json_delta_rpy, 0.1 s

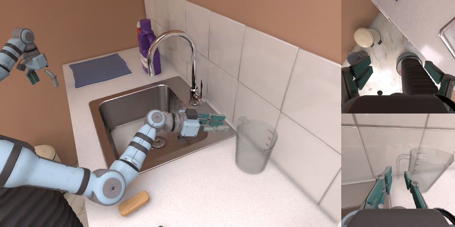R 508 -615 1025, 51 -82 -28, -84 -53 3, 32. L 553 212 1031, 0 0 -100, 0 -100 0, 120. Camera -93 -702 1560, 71 32 -62, 36 -93 -7

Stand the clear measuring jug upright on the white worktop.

{"done": true}
